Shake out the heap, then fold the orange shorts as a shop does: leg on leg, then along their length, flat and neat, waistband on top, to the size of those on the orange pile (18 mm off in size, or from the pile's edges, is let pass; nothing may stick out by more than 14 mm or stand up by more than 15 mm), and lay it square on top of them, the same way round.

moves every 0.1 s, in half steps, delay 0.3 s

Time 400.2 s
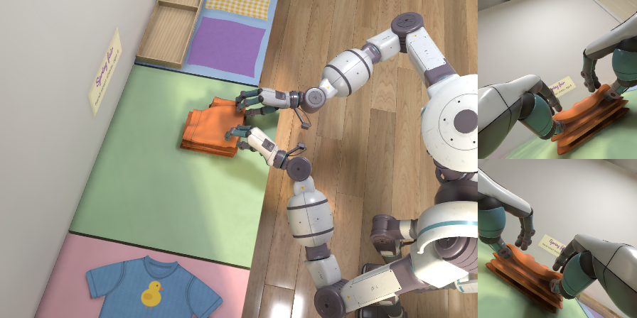C558 R523887542418557498443418499021t521537653i530579655m506579654e674852610 L516888510427557537551582474022t521464653i530421655m506421654e601926382

R524502495t500494500i500501500 L524500495m500499500
R526498495t500502499i500501500m500501500e512484503 L524500495i500499500m500499500
R526498495t500505499i500501500m500501500 L524500495t500501500i500499500m500499500
R524496495i500502500m500502500 L526498495t500501500i500499500m500499500
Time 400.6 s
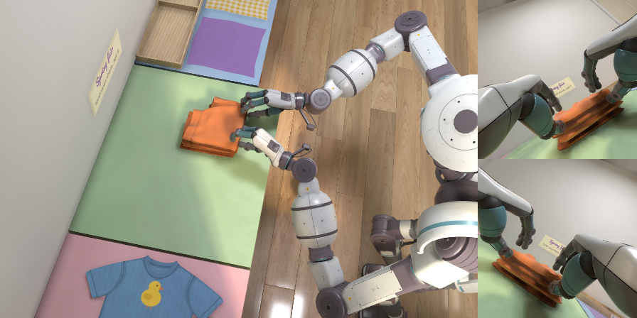C558 R528888541418557498443418499029t521531654i530580655m506580654e677851611 L521888509427557537551582474023t522464653i530420655m506420654e603927381

R522498496 L524498495t500502500i500498500m500499500e507504492
R522496496t500501500 L522496496m500499500
R522496494t500499500 L521496497m500499500
R520498495i500501500m500501500 L520496495t500501500i500499500m500498500
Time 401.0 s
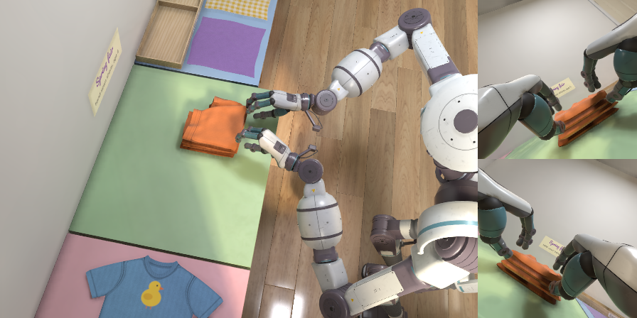C558 R533887540418557498443418499028t521533653i530581655m506581654e680848611 L526888508427557537551582474026t522465653i530419655m506419654e606929381

R516498497 L516496497
R513498499 L512496497
R506498499 L508500498
hold
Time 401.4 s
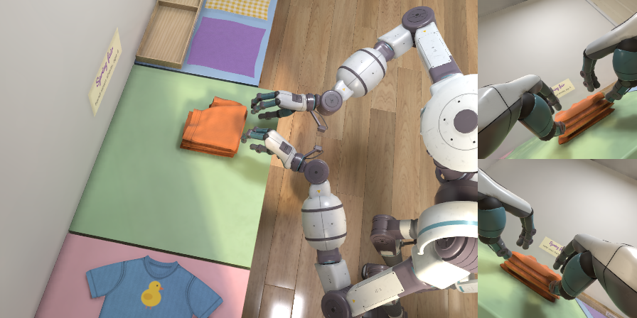C558 R537887539418557498443418499029t521533653i530582655m506582654e683846612 L530887507427557537551582474029t521467653i530417655m505418654e608930380

hold
R500500500
hold
R498494501499500498500t500499500i500501500m500501500 L502498495
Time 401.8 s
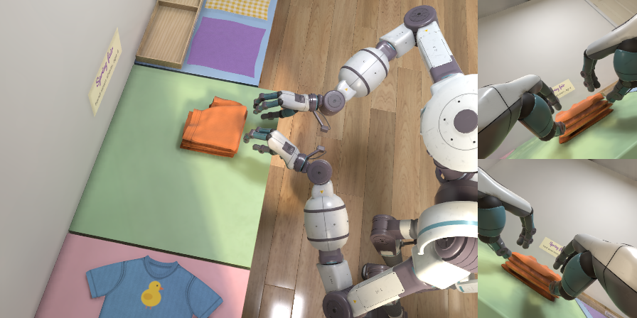C558 R539886539418557498443418499030t521532653i530583655m505583654e684845612 L532886507427557537551582474030t521467653i530417655m505416654e609930380

R496486502499502494500 L505498482
R492478502500502491500t500497500i500503500m500503500 L508498470501502502500e503498463
R492474502501502488500 L510498460e505498454
R490470502500504487500i500502500 L508496456501502502500e508496450
R488470503500504485500t500497500i500503500m500503500 L505496454501502502500e509494447
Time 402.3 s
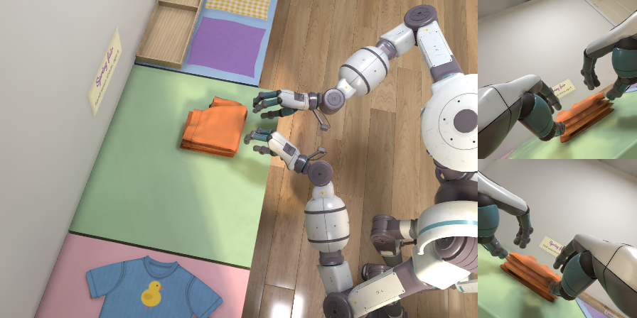C558 R539885539420559499441420500032t521532653i530584655m505584654e684844612 L533886505427557537551582474030t521467653i530417655m505416654e609930378

R486472504500504485500 L500498452501504502500e505488440
R484478503501504482500t500496500i500504500m500504500 L498500448501506502500e505486434
R482482504500506480500t500498500i500501500m500502500 L495500445501506502500e503482430
R480486505497508479500t501496500i500504500m500504500 L495498443501506502500e504480428
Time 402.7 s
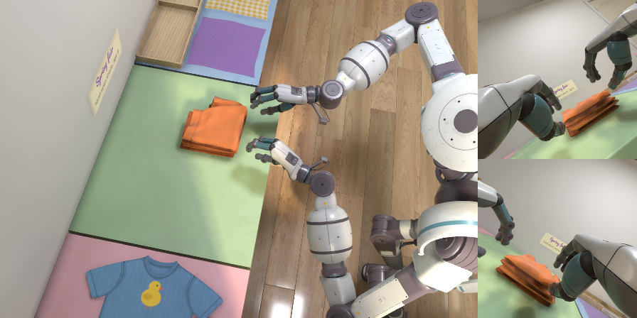C558 R537880540425566500434425501037t521529653i530587655m505587654e683842612 L534885497426556538550583474030t521467653i530417655m505416654e610929368

R478488506497508479500t501498500i500502500m500502500 L495498443e506476427
R475490507498510477500t500496500i500504500m500504500 L495498441500506500500
R472492506498510477500t500498500i500501500m500501500 L493498442502506499500
R469494505498510477500t500495500i500504500m500504500 L491500442503506501500
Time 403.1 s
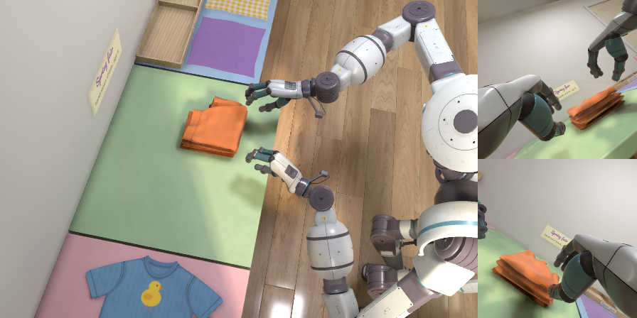C558 R534877541436576502424436505046t521525653i530591655m505592655e679840613 L534885485427555542547584472030t521467653i530417655m505416654e611926354

R468494508497510475500t500498500i500502500m500501500 L492498444501506502500
R469492510497510475500t500495500i500505500m500504500 L491498447501506502500e509464430
R467492509497510475500t500499500i500501500m500501500e443492491 L492500449500506500500
R467494509497510475500t500496500i500504500m500505500e440490488 L491502451500504500500
